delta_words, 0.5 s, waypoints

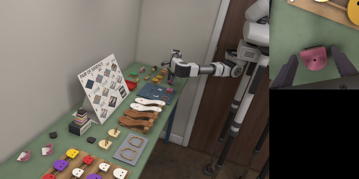R 367 733 1578, 0 100 -1, -18 1 98, 64. Base. Camera 761, 5 47 88, 99 -11 0

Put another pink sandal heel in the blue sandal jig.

R down 6 close 22
